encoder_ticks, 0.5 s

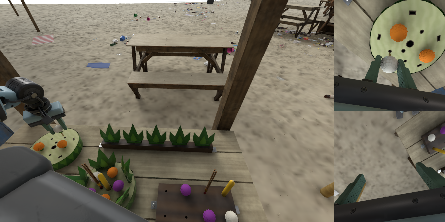R joints 9 118 31 129 -57 86 -132, 325 -327 336, 0 0 -100, 0 100 0, 110. L joints 106 96 -99 101 -97 74 -119, 348 609 104, 6 8 -99, -82 57 0, 33. Torso joints 465. Base. Head 23 42. Camera 153 32 570, 68 29 -67, 39 -92 0
2145,3394,2398,3510,1399,3028,542,110,3249,3145,916,3194,942,2893,691,33,465,0,0,2048,2306,2527

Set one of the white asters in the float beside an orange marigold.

2145,3394,2398,3510,1399,3028,542,110,3233,3139,904,3189,938,2864,695,31,465,0,0,2048,2306,2527
